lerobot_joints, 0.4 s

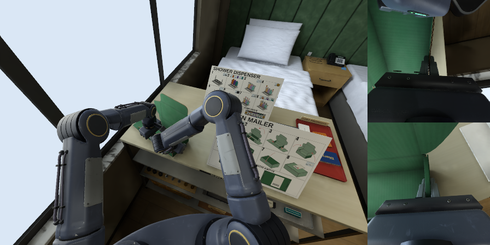R joints -11 64 17 97 88 -70 -39, 529 -111 25, 40 -50 -77, -78 -62 -1, 9. L joints -14 65 4 65 -28 59 -110, 587 42 38, 0 1 -100, -62 78 1, 3. Torso joints 534. Base. Head -12 47. Camera 52 -16 727, 67 -14 -73, -21 -98 0
{"right_j1.pos": -11.0, "right_j2.pos": 63.7, "right_j3.pos": 17.0, "right_j4.pos": 96.7, "right_j5.pos": 88.4, "right_j6.pos": -69.6, "right_j7.pos": -38.9, "right_grip.pos": 8, "left_j1.pos": -13.8, "left_j2.pos": 65.1, "left_j3.pos": 4.3, "left_j4.pos": 64.9, "left_j5.pos": -27.7, "left_j6.pos": 59.1, "left_j7.pos": -109.6, "left_grip.pos": 2, "t1.pos": 533.9, "forward.pos": 0.0, "left.pos": 0.0, "turn_left.pos": 0.0, "pan.pos": -12.0, "tilt.pos": 47.0}

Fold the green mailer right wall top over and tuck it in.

{"right_j1.pos": -11.7, "right_j2.pos": 64.5, "right_j3.pos": 16.9, "right_j4.pos": 96.1, "right_j5.pos": 88.5, "right_j6.pos": -70.4, "right_j7.pos": -38.3, "right_grip.pos": 0, "left_j1.pos": -13.2, "left_j2.pos": 64.9, "left_j3.pos": 4.3, "left_j4.pos": 64.5, "left_j5.pos": -27.6, "left_j6.pos": 59.9, "left_j7.pos": -110.4, "left_grip.pos": 0, "t1.pos": 534.0, "forward.pos": -0.9, "left.pos": -7.0, "turn_left.pos": 0.2, "pan.pos": -12.1, "tilt.pos": 47.0}
